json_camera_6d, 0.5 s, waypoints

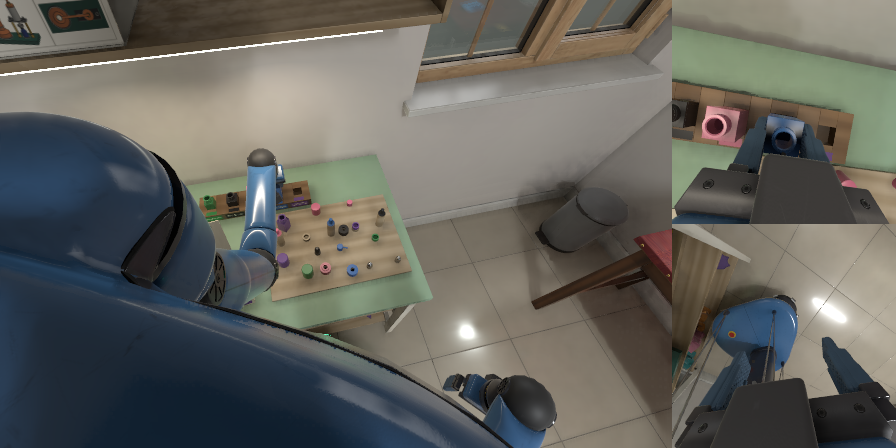R 304 398 647, 0 51 86, 82 49 -29, 94. L -221 -141 1003, -8 13 99, 98 -18 10, 43. Base. Head 30 59. Camera 891, 0 -51 -86
{"right": {"position": [0.304, 0.398, 0.647], "rotation": [0.573, -0.705, 0.419, 0.820, 0.491, -0.295], "gripper": 0.094}, "left": {"position": [-0.221, -0.141, 1.003], "rotation": [-0.193, -0.975, 0.109, 0.978, -0.182, 0.103], "gripper": 0.043}, "base": [0.000, 0.000, 0.000], "head": [0.525, 1.036]}

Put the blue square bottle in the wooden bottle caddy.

{"right": {"position": [0.304, 0.398, 0.648], "rotation": [0.567, -0.714, 0.411, 0.824, 0.488, -0.288], "gripper": 0.094}, "left": {"position": [-0.221, -0.135, 1.014], "rotation": [-0.192, -0.975, 0.113, 0.978, -0.180, 0.107], "gripper": 0.034}, "base": [0.000, 0.000, 0.000], "head": [0.514, 1.036]}
